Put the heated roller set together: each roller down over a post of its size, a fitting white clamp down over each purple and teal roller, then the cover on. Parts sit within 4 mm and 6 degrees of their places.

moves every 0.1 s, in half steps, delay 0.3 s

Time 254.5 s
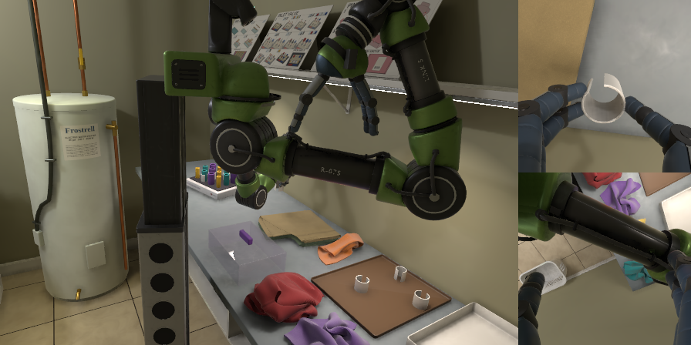C518 R533525410500600500599500514126t500425646i512574647m488574647e579549401 L527639649501600499444501583037t500527645i512473646m488473646e496628572

L382496570502460500500
L380496568502458500500
L380496566500458502500
L378496564500458502500
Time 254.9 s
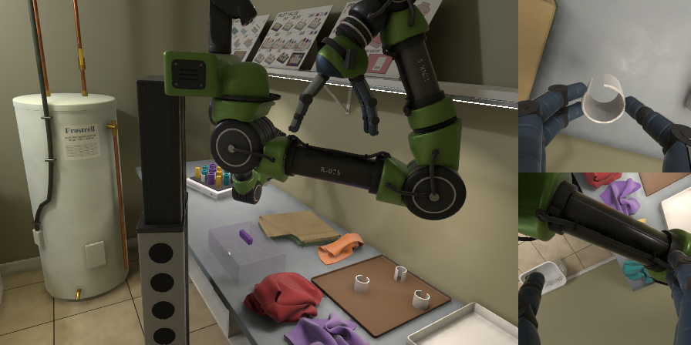C518 R533525410500600500599500514126t500425646i512574647m488574647e579549401 L507639662501600500429501571037t500527645i512473646m488473646e491626579

L378496562500458502500
L378496562502458502500
L378496562502458502500
L378496564502458500500
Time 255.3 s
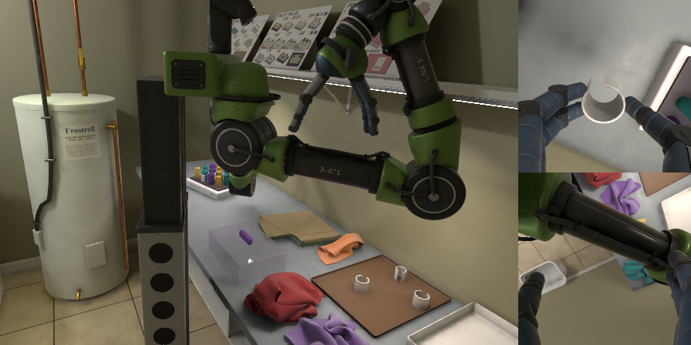C518 R533525410500600500599500514126t500425646i512574647m488574647e579549401 L486639673500600499414501550037t500527645i512473646m488473646e486622589

L380496568502460500500
L382498572502464500500
L388500575500472502500
L394504579500482502500
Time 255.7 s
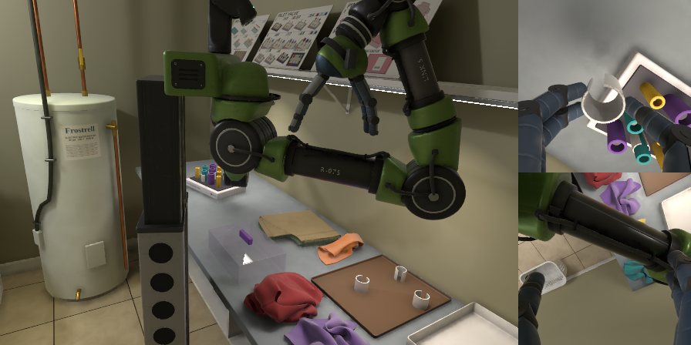C518 R533525410500600500599500514126t500425646i512574647m488574647e579549401 L465638684500600500404500527037t500527645i512473646m488473646e479617599

L404504579
L424504564
L445502548
L471500527
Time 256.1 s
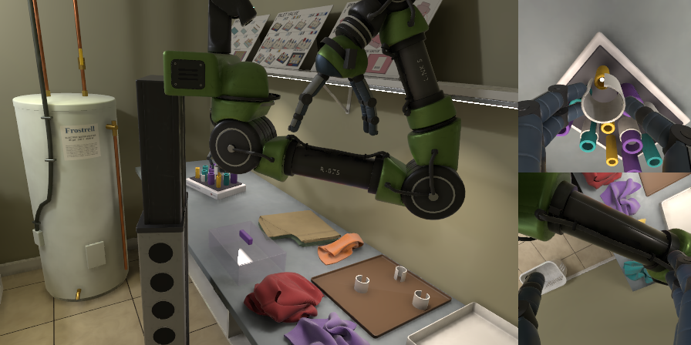C518 R533524410500600500599500514126t500425646i512574647m488574647e579549401 L446639698500600499401500512037t500527645i512473646m488473646e471606611

hold
L496498500502500500500
hold
hold
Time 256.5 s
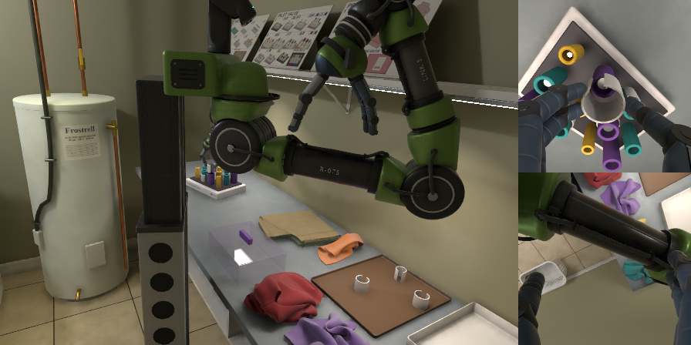C518 R533524410500600500599500514126t500425646i512574647m488574647e579549401 L437640706500600499401500511037t500527645i512473646m488473646e466595619

hold
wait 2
L500498496
hold
hold
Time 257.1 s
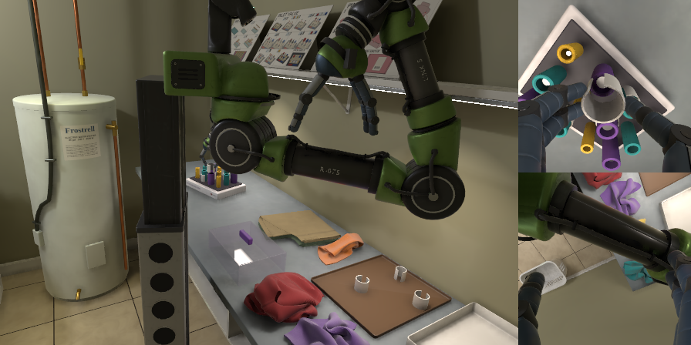C518 R533524410500600500599500515126t500425646i512574647m488574647e579549401 L437640706500600500401500511037t500527645i512473646m488473646e465595619

L498498496
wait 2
L498504500
L500510500
L500520500
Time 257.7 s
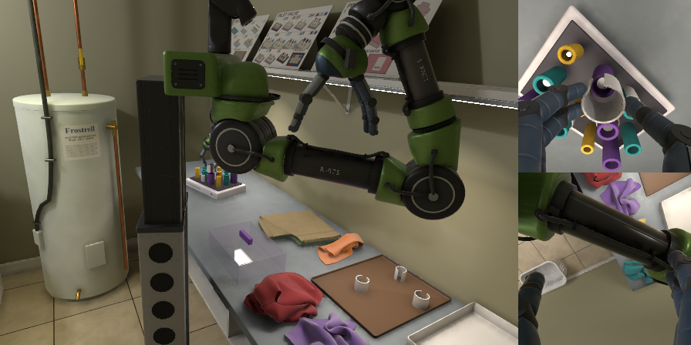C518 R533524410500600500599500514126t500425646i512574647m488574647e579549401 L437640706500600500401500511037t500527645i512473646m488473646e465596619

L500530500
L498548498t500490498i500510497m500510497
L498564498
L498570498
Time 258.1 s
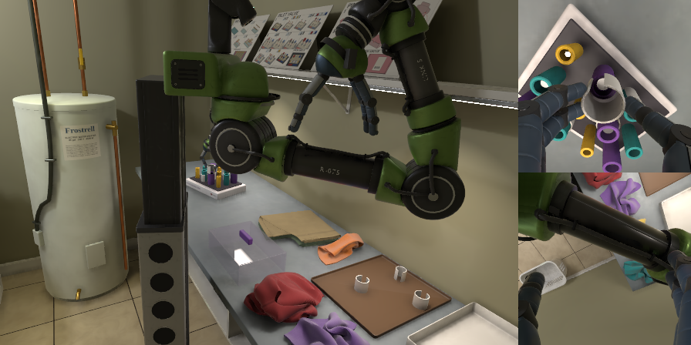C518 R533524410500600500599500514126t500425646i512574647m488574647e579549401 L437642706500600500401500511037t500527645i512473646m488473646e465595619

L500566498
L500548498
L500530498
L498512498
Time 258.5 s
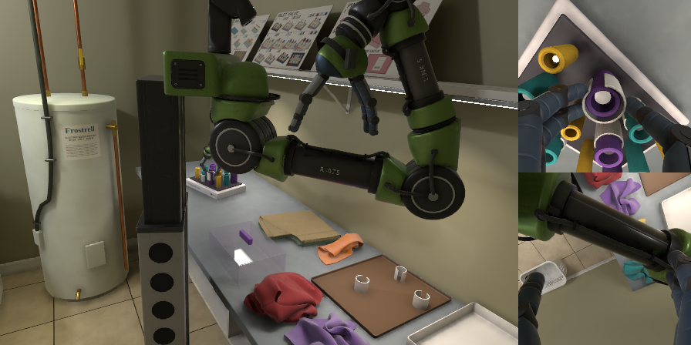C518 R533524410500600500599500514126t500425646i512574647m488574647e579549401 L437653706500600500401500511037t500528645i512474646m488474646e466596619

hold
L498500498
hold
hold
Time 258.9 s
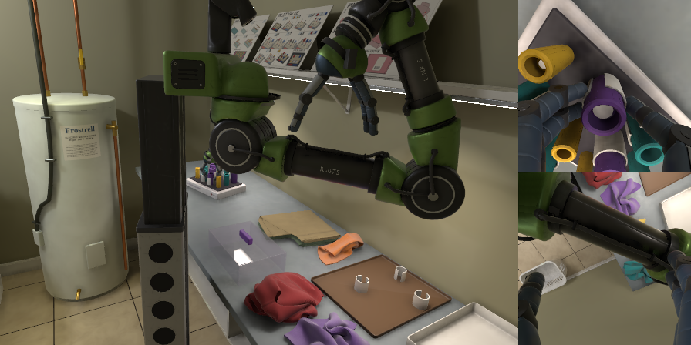C518 R533524410500600500599500515126t500425646i512574647m488574647e579549401 L437659706500600500401500511037t500528645i512474646m488474646e466596619

L498498498t500492498i500507499m500506499
L498494498t500497500i500502500m500502500
L498478498t500501500i500499500m500499500
L500458496t500502500i500498500m500498500
L506426492t500503500i500497500m500497500
L518406483500502500500t500500499i500500499m500500499
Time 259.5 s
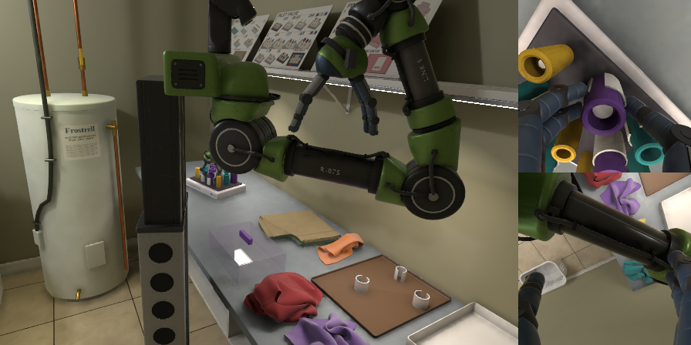C518 R533525410500600500599500514126t500425646i512574647m488574647e579549401 L437659706500600500401500511038t500528645i512473646m488473646e466595619

L549422463500510500500t500501500i500499500m500499500
L580456438500520500500i500499500
L604490421500524498500
L614502415500526498500
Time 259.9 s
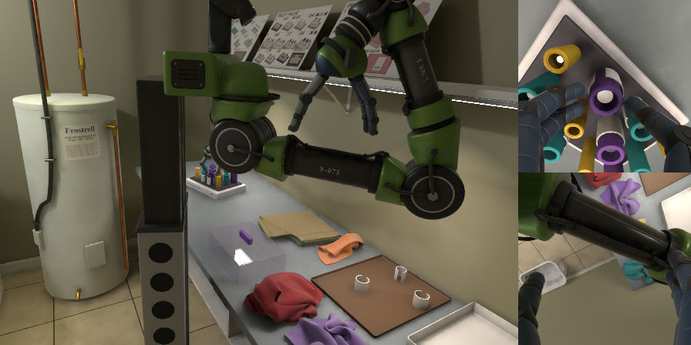C518 R533524410500600500599500515126t500425646i512574647m488574647e579549401 L438649706500600500401500511043t500531645i512471646m488471646e466597618

L616506415498526500500m500499500
L614508415498526500500i500499500
L614508415498526500500
L614508415498526498500
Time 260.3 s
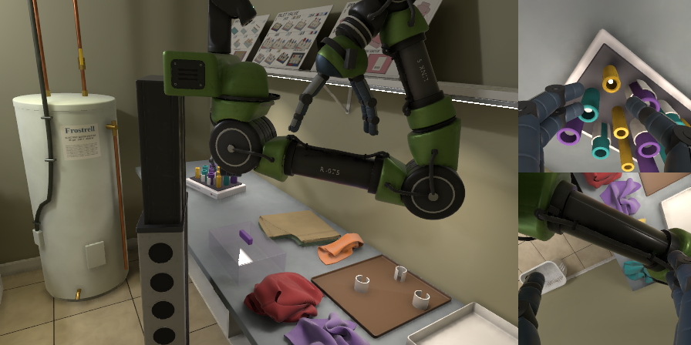C518 R533525410500600500599500515126t500425646i512574647m488574647e579549401 L454643695500600501403500523044t500531645i512471646m488471646e473610607

L614508415498526498500
L614508415498526498500
L612510415500526500500
L612508415500528500500
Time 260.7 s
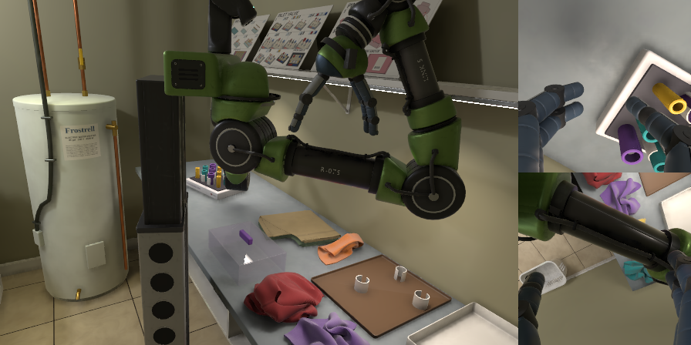C518 R533524410500600500599500515126t500425646i512574647m488574647e579549401 L474645680500600501408499538044t500531645i512470646m488470646e481620593

L612508415500528500500
L610508415498530498500
L609510413498532498500
L607510411498532498500
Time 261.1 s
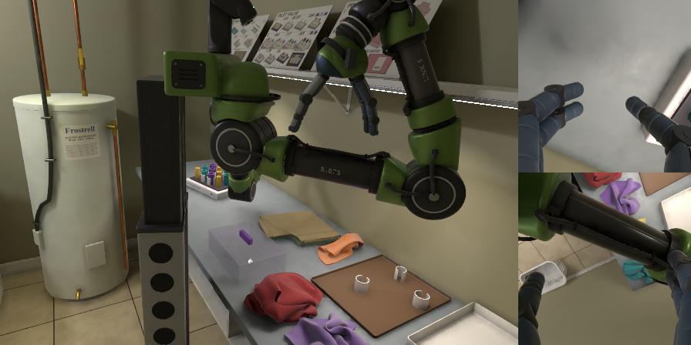C518 R533525410500600500599500514126t500425646i512574647m488574647e579549401 L494646666500600501415499552044t500531645i512470646m488470646e486626581

L607510411500534500500
L607510411500534500500
L605512409498536498500
L603510407498538498500
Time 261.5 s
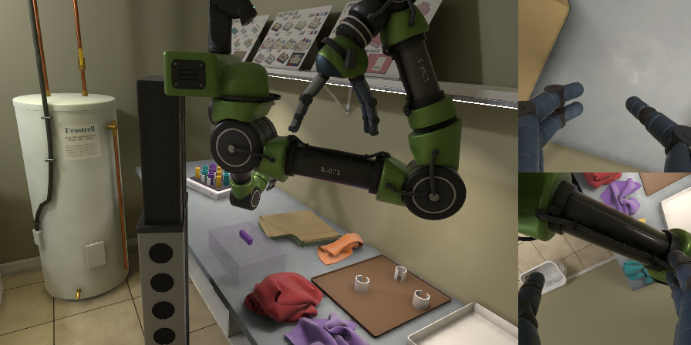C518 R533525410500600500599500515126t500425646i512574647m488574647e579549401 L514648651500600501426499567044t500531645i512470646m488470646e490629570

L601512405498538498500
L601510405500538498500
L599512403500538498500
L597512401498538498500
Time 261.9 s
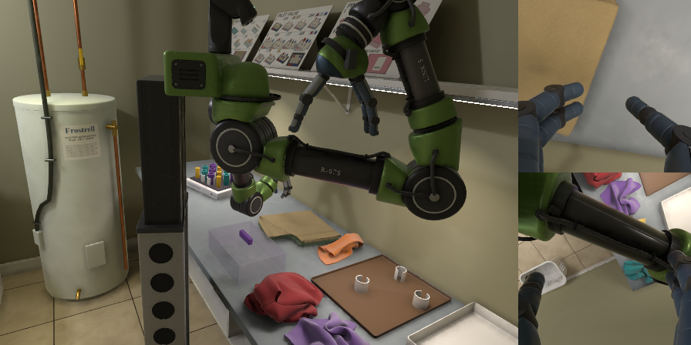C518 R533525409500600500599500515126t500425646i512574647m488574647e579549401 L532650636500600501442499581044t500531645i512470646m488470646e492631562

L595512397498538500500
L593512397498538500500
L591512395500538498500
L591510395498538498500
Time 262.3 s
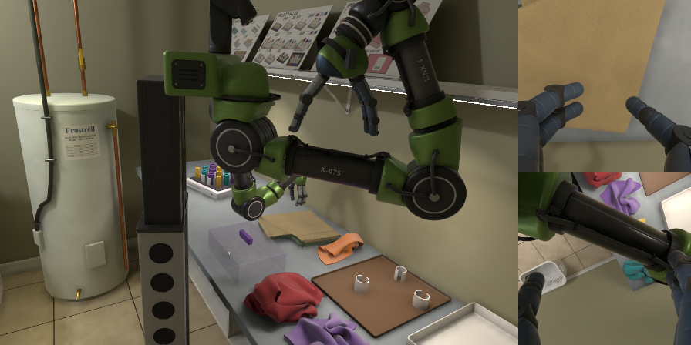C518 R533525409500600500599500515126t500425646i512574647m488574647e579549401 L550652619500600501462499592044t500531645i512470646m488470646e493632556

L589510393498538498500
L587510391498536498500
L587510391500536498500
L585510389500534498500
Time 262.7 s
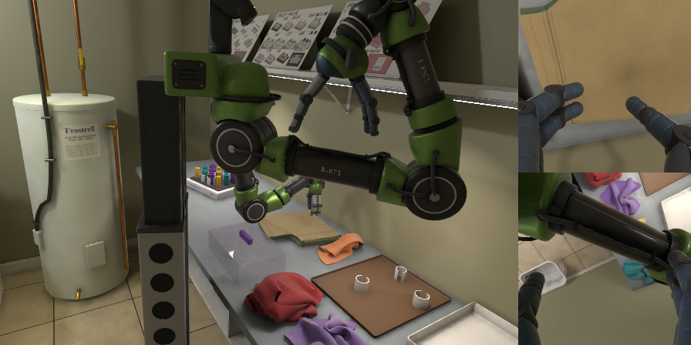C518 R533525409500600500599500515126t500425646i512574647m488574647e579549401 L567654601500600501484499599044t500531645i512470646m488470646e496632552

L585508389498534498500
L583510390498532500500
L583508390498532500500
L583510388500530498500
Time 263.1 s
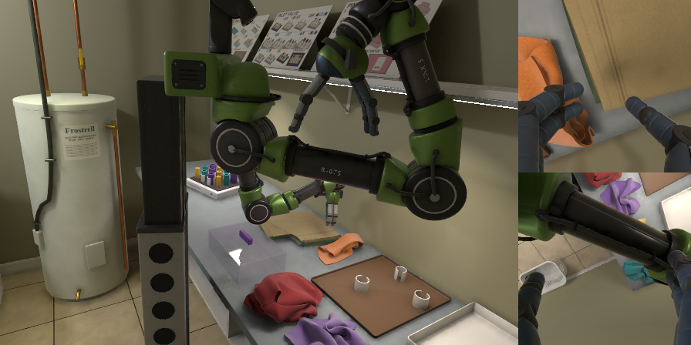C518 R533525409500600500599500515126t500425646i512574647m488574647e579549401 L582656582500600501506499600044t500531645i512470646m488470646e502631548

L581508388498530498500
L581508388498530498500
L583508390498530498500
L585508389500530498500
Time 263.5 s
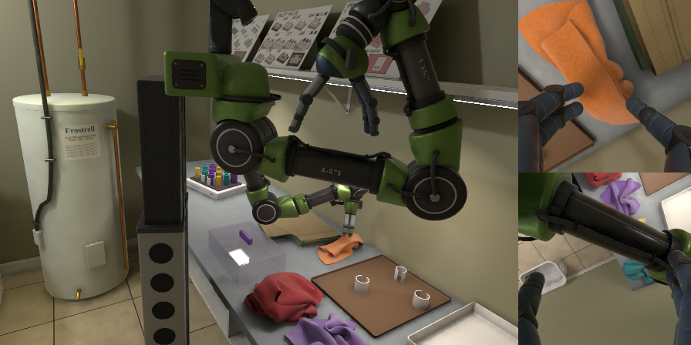C518 R533525409500600500599500515126t500425646i512574647m488574647e579549401 L597658563500600501525499597044t500531645i512470646m488470646e510628544

L585508391500526498500
L587508393500522498500
L587510397498514500500
L585508405
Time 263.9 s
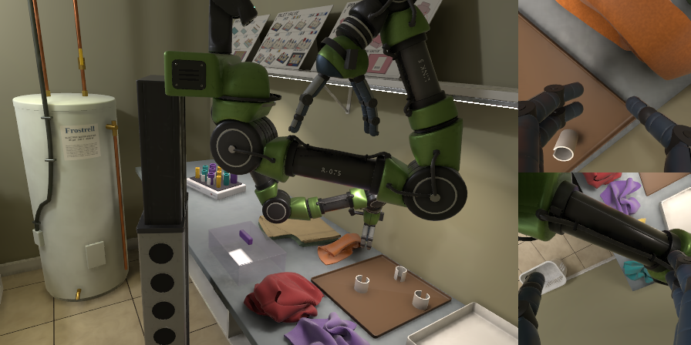C518 R533525409500600500599500515126t500425646i512574647m488574647e579549401 L612660543500600501542499591044t500531645i512470646m488470646e521623537

L570506424
L550504446
L527502473
hold
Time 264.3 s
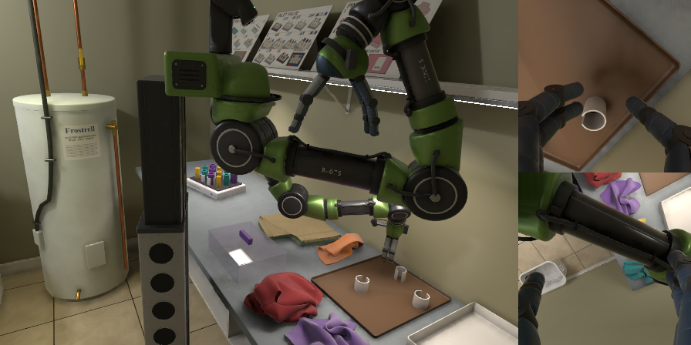C518 R533525409500600500599500515126t500425646i512574647m488574647e579549401 L628662525499600501551500586044t500531645i512470646m488470646e535612529

hold
L498498502500500498500
hold
hold
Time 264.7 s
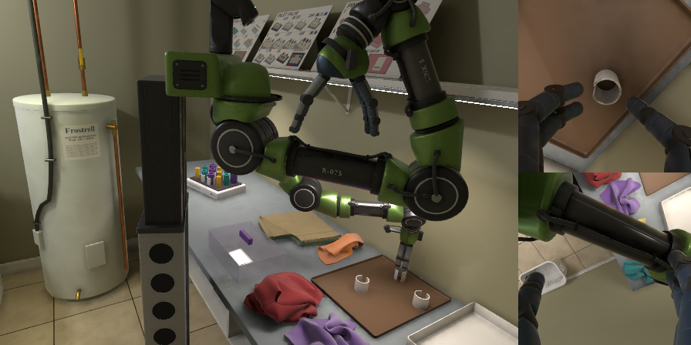C518 R534525409500600500599500515126t500425646i512574647m488574647e579549401 L635663518500600500551500586044t500531645i512470646m488470646e542604525

hold
hold
L496498504
L496498506
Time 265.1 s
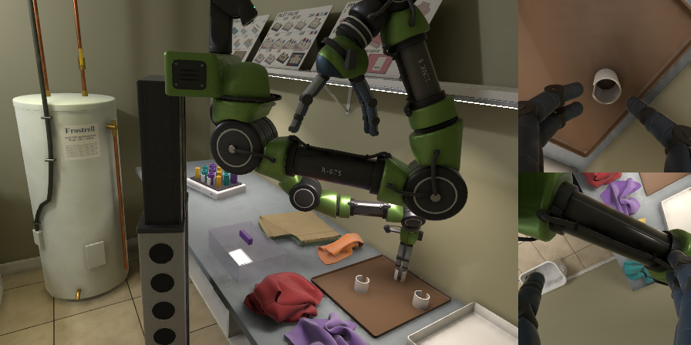C518 R533525409500600500599500515126t500425646i512574647m488574647e579549401 L635663518500600501551499586044t500531645i512470646m488470646e542604525

hold
hold
hold
L498512504
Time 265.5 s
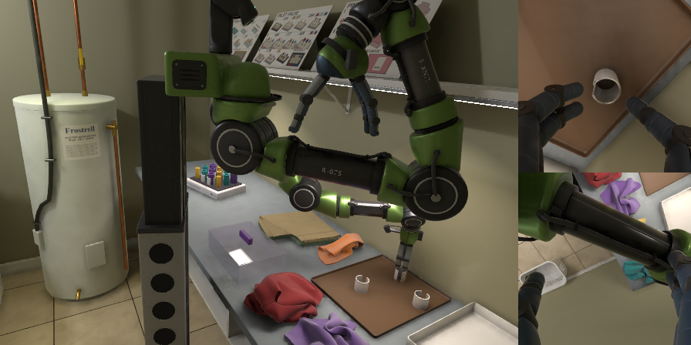C518 R533525409500600500599500514126t500425646i512574647m488574647e579549401 L635663518500600501551499586044t500531645i512470646m488470646e542604525

L498524506498500500500
L498536506
L498536504
L496528502
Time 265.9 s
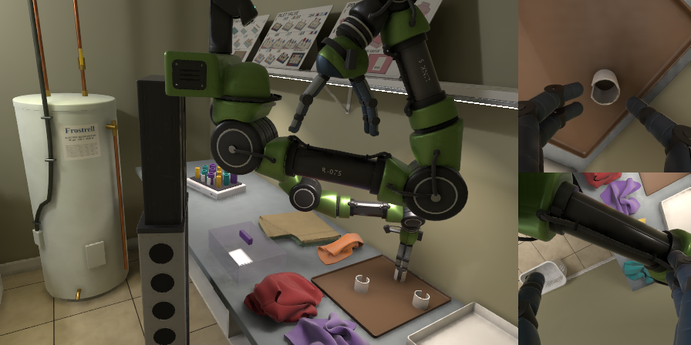C518 R533525409500600500599500515126t500425646i512574647m488574647e579549401 L635664518500600501551499586044t500531645i512470646m488470646e542604525

L496516502t500496500i500503500m500503500
L496506502t500495500i500504500
Lt500495500m500504500
L498500502t500495500i500504501m500504501
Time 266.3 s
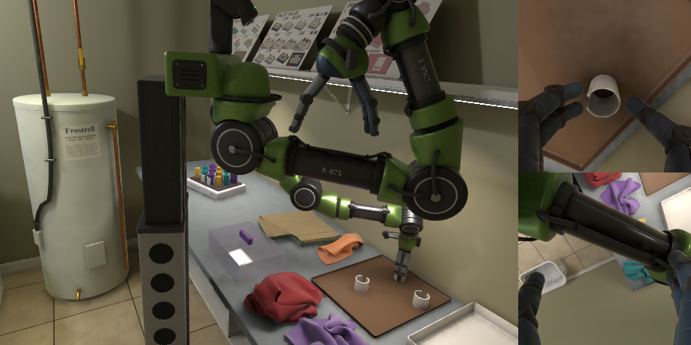C518 R534525409500600500599500515126t500425646i512574647m488574647e579549401 L635670519500600500551500586044t500531645i512470646m488470646e543604525

Lt500496500i500504501
Lt500497500i500504500m500504500
Li500501499m500502499
Lt500494498i500504498m500505498
